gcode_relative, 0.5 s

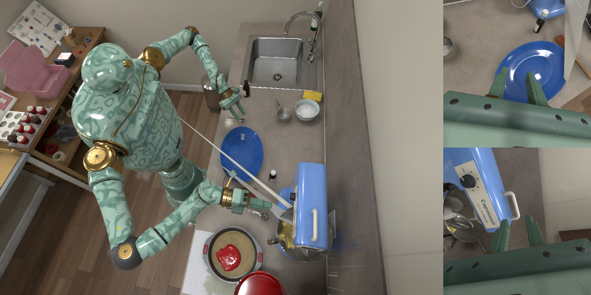R 587 -268 1337, 99 0 -17, 17 -1 99, 30. L 405 237 1121, 57 -41 -71, -59 -81 0, 33. Base. Camera 566 -460 2130, -19 43 -88, 97 20 -12

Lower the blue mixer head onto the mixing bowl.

M2
